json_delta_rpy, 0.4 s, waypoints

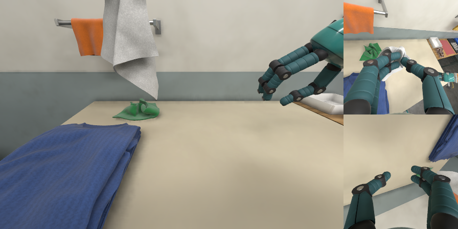R 482 -224 983, 36 39 -85, -16 92 36, 44, tips 0 -31 145, 12 30 146, -12 30 146. L 566 110 1245, 67 -45 -59, -33 -89 31, 0, tips 0 8 143, 12 -9 145, -12 -9 145. Base. Head 0 26. Camera 200 0 1074, 90 0 -44, 0 -100 0

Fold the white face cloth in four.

{"right": {"position": {"x": 0.1, "y": -0.1, "z": 0.0}, "thumb": {"thumb_x": 0.0, "thumb_y": -0.3, "thumb_z": 0.1}, "index": {"index_x": 0.0, "index_y": -0.3, "index_z": -0.8}, "middle": {"middle_x": 0.0, "middle_y": -0.4, "middle_z": -0.8}}, "left": {"position": {"x": 0.1, "y": -0.2, "z": 0.2}, "thumb": {"thumb_x": 0.0, "thumb_y": -21.4, "thumb_z": -12.7}, "index": {"index_x": 0.0, "index_y": 18.0, "index_z": -8.9}, "middle": {"middle_x": 0.0, "middle_y": 17.1, "middle_z": -9.0}}, "base": {"forward": -18.9, "left": -69.7, "turn_left": 0.0}}
